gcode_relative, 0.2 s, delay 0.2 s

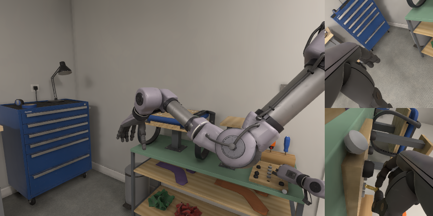R 271 -303 749, 43 -82 -37, 90 35 28, 0, tips 15 35 108, 22 54 110, 5 44 68, -12 41 60, -27 39 54. L 592 425 997, 0 0 -100, -100 0 0, 96, tips 15 12 123, 26 -105 124, 5 -106 125, -16 -106 122, -40 -102 103. Base. Camera -12 780 1263, 77 -62 -17, -63 -78 2

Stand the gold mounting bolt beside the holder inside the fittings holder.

T1 G91 G1 X0.2 Y1.6 Z0.3 A-3.1 B-1.5 C0.2 S0.0
